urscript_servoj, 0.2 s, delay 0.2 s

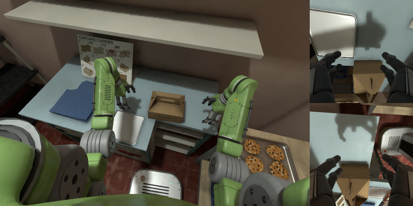R joints 12 -20 74 61 135 146 -63, 484 -228 134, 8 20 -98, -100 4 -7, 99, tips 18 -57 146, 18 58 146, -18 58 146, -18 -58 147. L joints 11 -17 79 50 137 143 -64, 503 221 142, 5 -21 -98, 100 -3 6, 99, tips 18 58 147, 18 -57 147, -18 -58 147, -18 58 147. Torso joints 769. Base. Head 8 57. Camera 102 10 763, 54 8 -84, 14 -99 0
servoj([0.2083, -0.3572, 1.2970, 1.0561, 2.3510, 2.5495, -1.1046]) # right
rq_move(54) # right
set_thumb([0.018, -0.057, 0.146]) # right
set_index([0.018, 0.058, 0.146]) # right
set_middle([-0.018, 0.058, 0.146]) # right
set_ring([-0.018, -0.058, 0.147]) # right
servoj([0.1863, -0.2882, 1.3759, 0.8651, 2.3929, 2.4978, -1.1245]) # left
rq_move(55) # left
set_thumb([0.018, 0.058, 0.147]) # left
set_index([0.018, -0.057, 0.147]) # left
set_middle([-0.018, -0.058, 0.147]) # left
set_ring([-0.018, 0.058, 0.147]) # left
set_torso([0.769])
set_base([0.000, 0.000, 0.0000])
set_head([0.1409, 0.9950])

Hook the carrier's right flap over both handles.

halt
